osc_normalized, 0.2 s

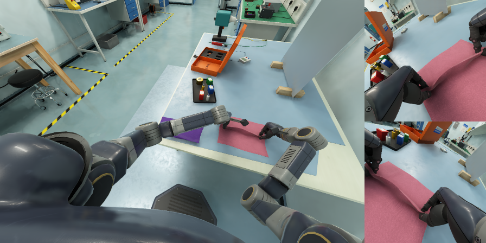R 536 -309 16, -2 17 -98, 99 10 0, 0, tips 16 35 125, 17 49 125, 6 44 71, -10 40 63, -21 39 57. L 546 -110 17, -3 -17 -99, -98 19 0, 0, tips 16 -37 125, 17 -51 125, 6 -44 72, -10 -40 64, -21 -39 57. Base. Camera 101 20 615, 55 16 -82, 28 -96 0

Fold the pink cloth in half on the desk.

[0.003, -0.005, 0.139, 0.000, 0.000, 0.000, 1.00, 0.000, 0.000, 0.000, 0.000, 0.000, 0.000, 0.000, 0.000, -0.017, 0.000, 0.000, -0.011, 0.005, 0.007, -0.005, 0.002, -0.004, 0.134, 0.000, 0.000, 0.000, 1.00, 0.000, 0.000, 0.000, 0.000, 0.000, 0.000, 0.000, 0.000, -0.015, 0.000, 0.001, -0.015, 0.004, -0.007, -0.009, 0.000, 0.000, 0.000]
